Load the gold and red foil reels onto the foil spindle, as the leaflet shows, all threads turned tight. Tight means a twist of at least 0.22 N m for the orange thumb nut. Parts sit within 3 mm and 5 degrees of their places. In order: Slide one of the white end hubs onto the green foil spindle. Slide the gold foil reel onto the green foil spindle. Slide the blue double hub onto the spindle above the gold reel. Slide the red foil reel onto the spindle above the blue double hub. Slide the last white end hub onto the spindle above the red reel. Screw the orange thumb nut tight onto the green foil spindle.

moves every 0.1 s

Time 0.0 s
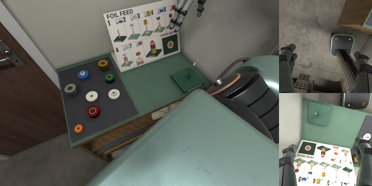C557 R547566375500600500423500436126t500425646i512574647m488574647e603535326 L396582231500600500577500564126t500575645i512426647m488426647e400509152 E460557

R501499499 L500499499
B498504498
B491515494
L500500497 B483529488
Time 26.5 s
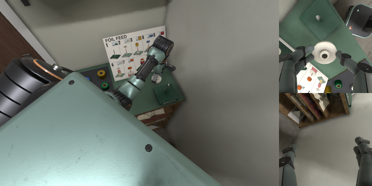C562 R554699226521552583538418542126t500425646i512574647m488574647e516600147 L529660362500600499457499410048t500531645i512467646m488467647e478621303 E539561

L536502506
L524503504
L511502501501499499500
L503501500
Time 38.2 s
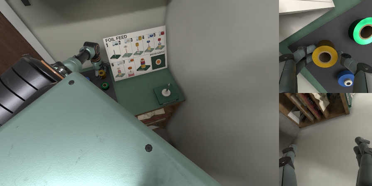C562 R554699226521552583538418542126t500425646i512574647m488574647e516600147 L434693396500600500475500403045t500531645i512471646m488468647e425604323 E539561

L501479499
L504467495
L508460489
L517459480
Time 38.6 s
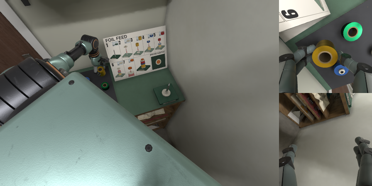C562 R555699226521552583538418542126t500425646i512574647m488574647e516600147 L436680393499600500475500403045t500531645i512471646m488468647e416599321 E539561

L526464472500500499500
L533473468
L539479467
L543484468
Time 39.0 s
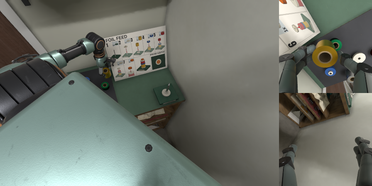C562 R555699226521552583538418542126t500425646i512574647m488574647e517600147 L450669380500600501475501403045t500531645i512471646m488468647e405592318 E539561

L544487469
L547489471
L547491475
L550492477
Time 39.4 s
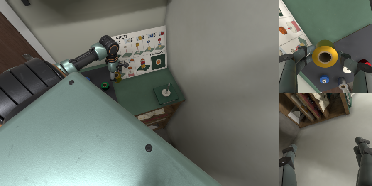C562 R555699226521552583538418542126t500425646i512574647m488574647e516600147 L470665369500600501475501403045t500531645i512471646m488468647e411602313 E539561

L551492479
L551492481
L552492484
L552493487
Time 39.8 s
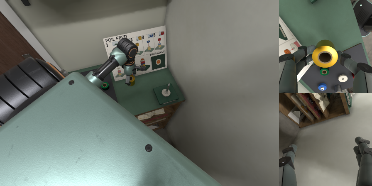C562 R554699226521552583538418542126t500425646i512574647m488574647e516600147 L491662361500600500475500403045t500531645i512471646m488468647e433619306 E539561

L552493489
L552492492
L554491495
L554490498
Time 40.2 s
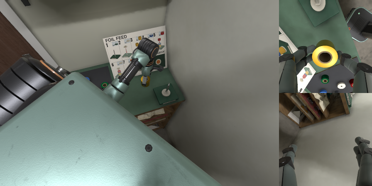C562 R554699226521552583538418542126t500425646i512574647m488574647e516600147 L514659358500600500475500403045t500531645i512471646m488468647e462625301 E539561

L552490500
L548491503
L541492505
L530494505
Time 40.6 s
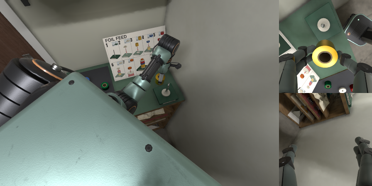C562 R554699226521552583538418542126t500425646i512574647m488574647e516600147 L533656360500600500475500403045t500531645i512471646m488468647e483620301 E539561

L518497504
L508499502
L501499500
hold
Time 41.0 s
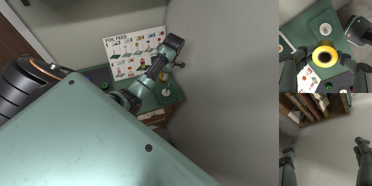C562 R554699226521552583538418542126t500425646i512574647m488574647e516600147 L537656361500600500475500403045t500531645i512471646m488468647e488618302 E539561

hold
hold
hold
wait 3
L506499498
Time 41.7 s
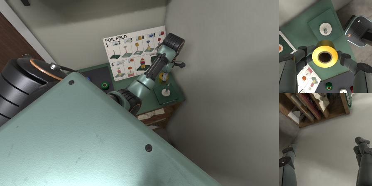C562 R554699226521552583538418542126t500425646i512574647m488574647e516600147 L537656361500600500475500403045t500531645i512471646m488468647e487618302 E539561

L515500496
L522501494
L524504493500501500500
L517512495
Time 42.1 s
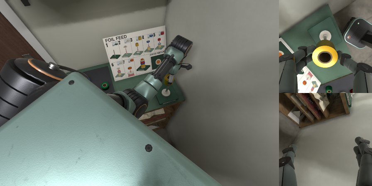C562 R554699226521552583538418542126t500425646i512574647m488574647e516600147 L546657359500600500474500403045t500531645i512471646m488468647e493616301 E539561

L507521498
L500527499
L498530500
L498532500
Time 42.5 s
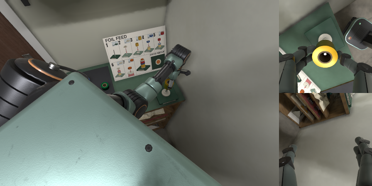C562 R554699226521552583538418542126t500425646i512574647m488574647e516600147 L547670358500600500474500403045t500531645i512471646m488468647e494616300 E539561

L499531500
L500530499
L500528499
L499523499
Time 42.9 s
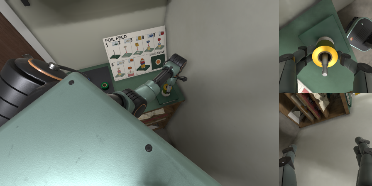C562 R554699226521552583538418542126t500425646i512574647m488574647e516600147 L547683358500600500474500403045t500531645i512471646m488468647e492616301 E539561

L498515500
L499511500
L500508499
L499504499
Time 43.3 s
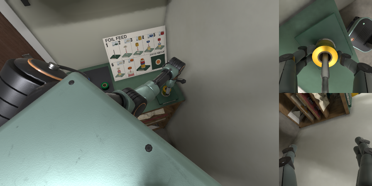C562 R554699226521552583538418542126t500425646i512574647m488574647e516600147 L547688358500600500474500403045t500531645i512471646m488468647e493616302 E539561

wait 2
Lt500493499i500505499m500506499
Lt500501500i500501500m500501500
Lt500501500i500498500m500498500
Lt500502500i500497500m500497500
Lt500503500i500496500m500496500
Lt500508500i500491500m500493500
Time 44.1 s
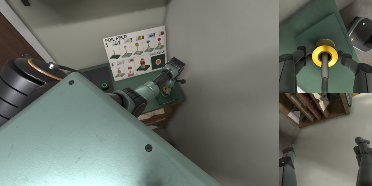C562 R554699226521552583538418542126t500425646i512574647m488574647e516600147 L547688358500600500474500403051t500534646i512468647m488465647e492616302 E539561

Lt500509500i500490500m500493500
hold
hold
hold
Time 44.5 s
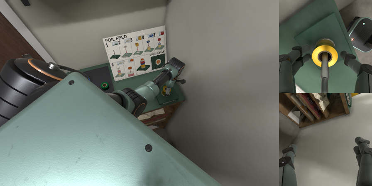C562 R554699226521552583538418542126t500425646i512574647m488574647e516600147 L547688358500600500474500403068t500543646i512458647m488458647e492616302 E539561

hold
hold
L500494499
L500485499
L497478500
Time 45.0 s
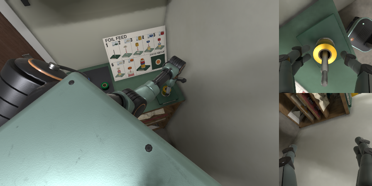C562 R554699226521552583538418542126t500425646i512574647m488574647e516600147 L547684358500600500474500403068t500543646i512458647m488458647e492616301 E539561

L491476501
L479479503
L464483505
L453486508
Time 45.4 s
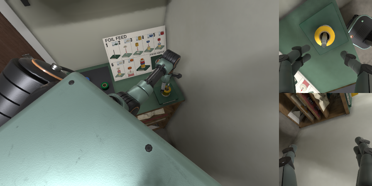C562 R554699226521552583538418542126t500425646i512574647m488574647e516600147 L536676360500600500474501403068t500543646i512458647m488458647e486620300 E539561

L447490509
L444493509
L445495509
L445496509
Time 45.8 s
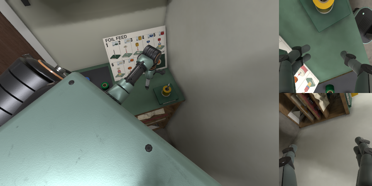C562 R554699226521552583538418542126t500425646i512574647m488574647e516600147 L513673365500600501474501403068t500543646i512458647m488458647e467624302 E539561

L444497509
L444498509
L444498509
L445499509
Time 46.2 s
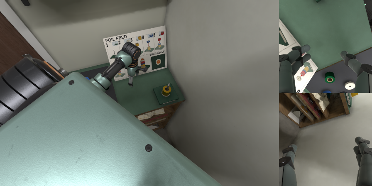C562 R554699226521552583538418542126t500425646i512574647m488574647e516600147 L489673369500600500474500403068t500543646i512458647m488458647e442621307 E539561

L445500509499499500500
L444501509
L445501509
L446501509
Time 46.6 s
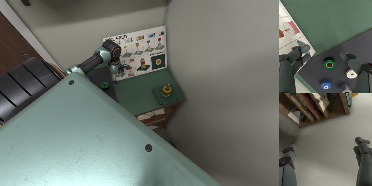C562 R555699226521552583538418542126t500425646i512574647m488574647e516600147 L466673373500600500475500403068t500543646i512458647m488458647e418608311 E539561

L446501508
L445502508
L446503509
L445504509
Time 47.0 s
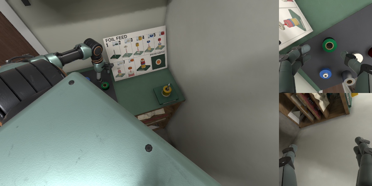C562 R555699226521552583538418542126t500425646i512574647m488574647e517600147 L442675377500600500475500403068t500543646i512458647m488458647e402590315 E539561

L446505509
L446506509
L446508509
L448510508
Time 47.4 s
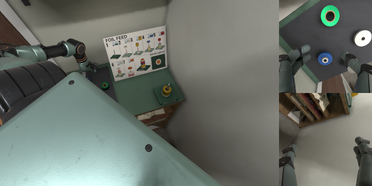C562 R555699226521552583538418542126t500425646i512574647m488574647e516600147 L418678381500600499475500403068t500543646i512458647m488458647e397578318 E539561

L452513507
L463515505
L477516503
L489512501
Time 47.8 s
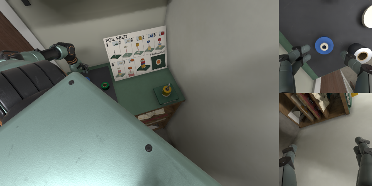C562 R555699226521552583538418542126t500425646i512574647m488574647e517600147 L405685384501600499475500403068t500543646i512458647m488458647e399584317 E539561

hold
L501500500
hold
hold
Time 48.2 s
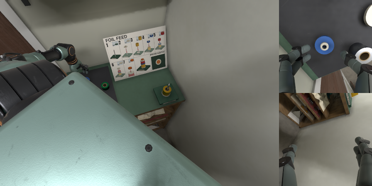C562 R555699226521552583538418542126t500425646i512574647m488574647e517600147 L404686384500600500475500403068t500543646i512458647m488458647e400586316 E539561

L503506500
L505514500501500501500
L505520501
L503521501
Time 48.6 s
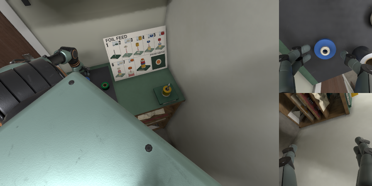C562 R555699226521552583538418542126t500425646i512574647m488574647e517600147 L405692384500600500475500403068t500543646i512458647m488458647e404592316 E539561

L502519500
L501516499
L501509499
hold
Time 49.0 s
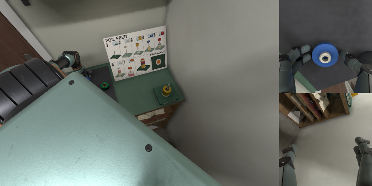C562 R555699226521552583538418542126t500425646i512574647m488574647e517600147 L406698384500600500475500403068t500543646i512458647m488458647e410598316 E539561

hold
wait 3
L502498500
hold
hold
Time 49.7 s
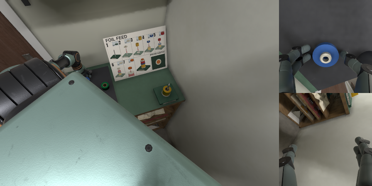C562 R555699226521552583538418542126t500425646i512574647m488574647e516600147 L406698384500600500475500403068t500543646i512458647m488458647e410598316 E539561

hold
Lt500495500i500505500m500505500
L501499499
Lt500495500i500505500m500505500
Lt500495500i500505500m500505500
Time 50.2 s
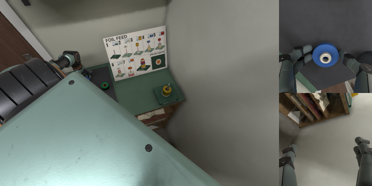C562 R555699226521552583538418542126t500425646i512574647m488574647e517600147 L406698384500600500475500403058t500538646i512463647m488463647e409598316 E539561

Lt500495500i500505500m500505500
Lt500495500i500505500m500505500
Lt500495500i500505500m500505500
Lt500500499i500505500m500500499
Lt500499500i500501500m500501500
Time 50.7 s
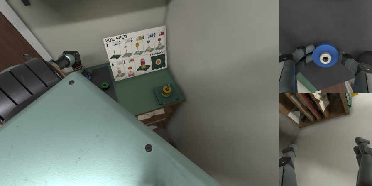C562 R555699226521552583538418542126t500425646i512574647m488574647e516600147 L406698384500600500475500403051t500536646i512468647m488466647e409598316 E539561

Lt500493499i500503499m500505499
Lt500487498i500506499m500509499
Lt500484497i500510498m500511498
L501494499t500486497m500512498
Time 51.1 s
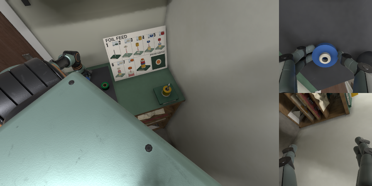C562 R555699226521552583538418542126t500425646i512574647m488574647e517600147 L406698384500600500475500403048t500533646i512469647m488466647e409598316 E539561

L500485500t500486497i500511498m500513498
L506476499
L517471497
L529470494
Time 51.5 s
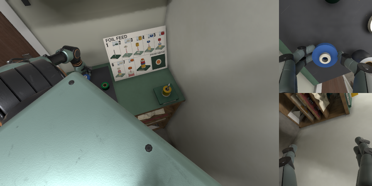C562 R555699226521552583538418542126t500425646i512574647m488574647e517600147 L411688384499600501475500403048t500533646i512469647m488467647e403591315 E539561

L539470493
L547471492
L551474491
L551476491
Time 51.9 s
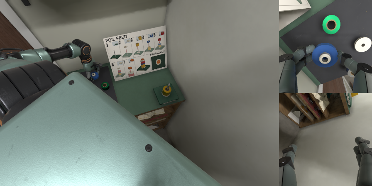C562 R555699226521552583538418542126t500425646i512574647m488574647e517600147 L430677380499600501475500403048t500533646i512469647m488467647e398582317 E539561

L551478491
L552480491
L552482491
L554483491
